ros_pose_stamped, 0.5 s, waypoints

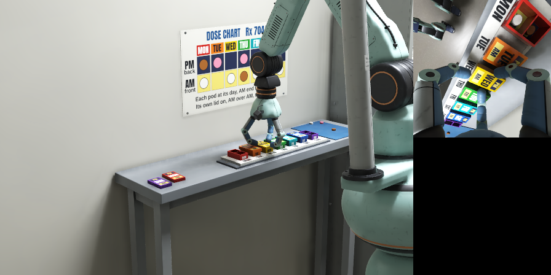R 400 23 883, 0 0 -100, 100 1 0, 45, tips 0 -30 133, 27 15 132, -27 15 133. Base. Camera -861 1261 1416, 75 -60 -28, -63 -78 -2
pose: {position: {x: 0.4004, y: 0.0234, z: 0.8834}, orientation: {x: 0.703, y: 0.711, z: 0.002, w: 0.001}}
gripper: {position: 0.0453}
thumb: {thumb_x: 0.0000, thumb_y: -0.0301, thumb_z: 0.1326}
index: {index_x: 0.0271, index_y: 0.0152, index_z: 0.1325}
middle: {middle_x: -0.0272, middle_y: 0.0145, middle_z: 0.1332}
base: {forward: 0.0000, left: 0.0000, turn_left: 0.000}

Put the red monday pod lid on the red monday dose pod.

pose: {position: {x: 0.4043, y: 0.2101, z: 0.8995}, orientation: {x: 0.717, y: 0.698, z: 0.006, w: 0.001}}
gripper: {position: 0.0480}
thumb: {thumb_x: 0.0000, thumb_y: -0.0319, thumb_z: 0.1327}
index: {index_x: 0.0280, index_y: 0.0162, index_z: 0.1326}
middle: {middle_x: -0.0282, middle_y: 0.0155, middle_z: 0.1322}
base: {forward: -0.0001, left: -0.0001, turn_left: 0.000}
